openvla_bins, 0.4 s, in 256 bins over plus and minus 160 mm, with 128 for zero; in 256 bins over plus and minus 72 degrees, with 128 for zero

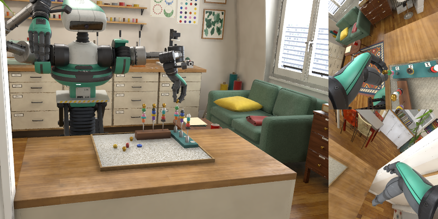R -443 -205 1264, -5 97 25, 30 25 -92, 96, tips 15 -12 123, 21 106 124, 4 106 125, -13 107 122, -28 104 102. L 64 -48 1673, -18 98 13, -72 -4 -69, 9, tips 15 -35 124, 24 -59 125, 6 -59 125, -10 -43 56, -22 -42 51. Base. Camera 563, 5 -97 -25

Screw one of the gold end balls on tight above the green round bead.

128 128 128 128 128 128 255 128 128 128 128 128 128 128 128 128 128 128 128 128 128 128 128 131 129 128 128 128 0 129 128 128 128 129 128 127 129 128 128 128 128 128 128 128 128 128 128
